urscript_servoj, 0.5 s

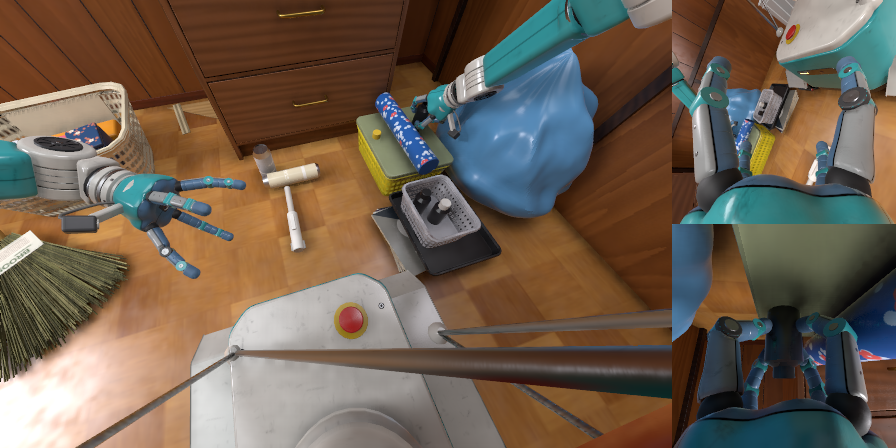R joints 69 41 -102 26 29 10 38, 662 -452 148, 62 6 -79, 49 76 44, 37, tips 0 -26 121, 26 0 122, 0 25 121, -25 0 122. L joints 64 47 -82 78 -31 60 136, 356 103 281, -51 -81 -29, -81 57 -14, 126, tips 0 73 123, 73 0 123, 0 -73 123, -73 0 123. Torso joints 14. Camera 147 -20 576, 47 -15 -87, -30 -95 0
servoj([1.2106, 0.7178, -1.7826, 0.4455, 0.5117, 0.1713, 0.6644]) # right
rq_move(180) # right
set_thumb([0.000, -0.026, 0.121]) # right
set_index([0.026, 0.000, 0.122]) # right
set_middle([0.000, 0.025, 0.121]) # right
set_ring([-0.025, 0.000, 0.122]) # right
servoj([1.1205, 0.8253, -1.4245, 1.3590, -0.5467, 1.0529, 2.3660]) # left
rq_move(0) # left
set_thumb([0.000, 0.073, 0.123]) # left
set_index([0.073, 0.000, 0.123]) # left
set_middle([0.000, -0.073, 0.123]) # left
set_ring([-0.073, 0.000, 0.123]) # left
set_torso([0.014])

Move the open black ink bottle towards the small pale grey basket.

servoj([1.3384, 0.9222, -1.8751, 0.8298, 0.5355, 0.0187, 0.6816]) # right
rq_move(210) # right
set_thumb([0.000, -0.020, 0.120]) # right
set_index([0.015, 0.000, 0.118]) # right
set_middle([0.000, 0.016, 0.118]) # right
set_ring([-0.015, 0.000, 0.118]) # right
